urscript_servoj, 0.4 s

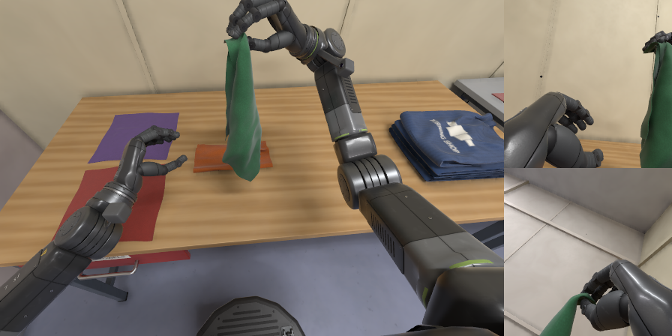R joints 62 8 -14 64 136 -84 -58, 490 -26 1245, -33 92 -20, -7 19 98, 0, tips 16 47 121, 21 60 126, 4 57 124, -13 54 122, -28 56 109. L joints 7 48 -25 135 -19 -28 105, 442 126 1046, 59 -72 -36, -72 -27 -64, 38, tips 15 -20 125, 21 -73 126, 4 -73 125, -13 -74 122, -28 -76 109. Torso joints 303. Base. Head -6 49. Camera 85 -7 1389, 63 -7 -77, -10 -99 0
servoj([1.0895, 0.1412, -0.2502, 1.1142, 2.3688, -1.4721, -1.0065]) # right
rq_move(255) # right
set_thumb([0.016, 0.047, 0.121]) # right
set_index([0.021, 0.060, 0.126]) # right
set_middle([0.004, 0.057, 0.124]) # right
set_ring([-0.013, 0.054, 0.122]) # right
set_little([-0.028, 0.056, 0.109]) # right
servoj([0.1222, 0.8393, -0.4439, 2.3616, -0.3348, -0.4843, 1.8294]) # left
rq_move(154) # left
set_thumb([0.015, -0.020, 0.125]) # left
set_index([0.021, -0.073, 0.126]) # left
set_middle([0.004, -0.073, 0.125]) # left
set_ring([-0.013, -0.074, 0.122]) # left
set_little([-0.028, -0.076, 0.109]) # left
set_torso([0.303])
set_base([0.000, 0.000, 0.0000])
set_head([-0.1005, 0.8486])

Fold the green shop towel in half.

set_thumb([0.018, 0.060, 0.115]) # right
set_index([0.020, 0.047, 0.121]) # right
set_middle([0.004, 0.053, 0.122]) # right
servoj([0.1216, 0.6098, -0.4875, 2.4323, -0.3624, -0.7434, 1.8312]) # left
rq_move(164) # left
set_thumb([0.015, -0.023, 0.125]) # left
set_index([0.021, -0.070, 0.126]) # left
set_middle([0.004, -0.072, 0.125]) # left
set_ring([-0.013, -0.072, 0.122]) # left
set_little([-0.028, -0.075, 0.109]) # left
set_base([0.000, 0.000, -0.0001])
